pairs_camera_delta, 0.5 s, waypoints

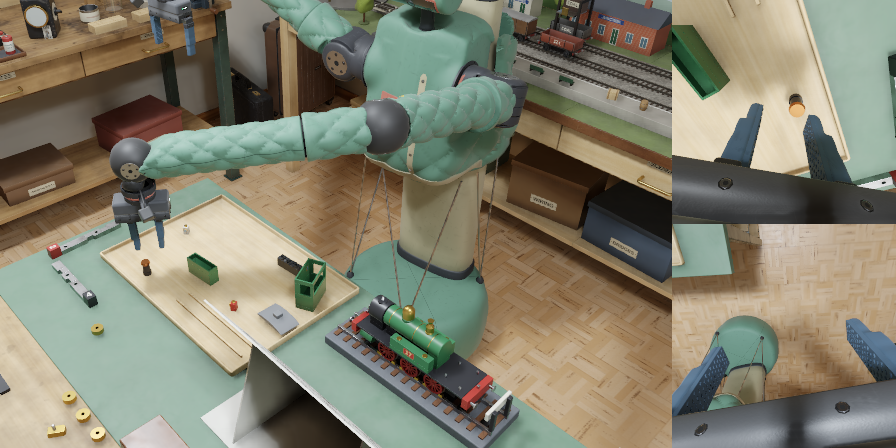R -412 -459 1811, 0 80 60, -79 -37 49, 110. L -401 40 1524, 0 80 61, -99 9 -12, 39. Base. Camera 1047, 1 -80 -60

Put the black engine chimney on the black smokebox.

R: position x=+1 y=+0 z=-1 rotation rx=+0.1 ry=+0.0 rz=+0.0 | L: position x=-20 y=+12 z=+21 rotation rx=-0.6 ry=-4.9 rz=-3.4 | base forward=+0 left=-1 turn_left=+0.0
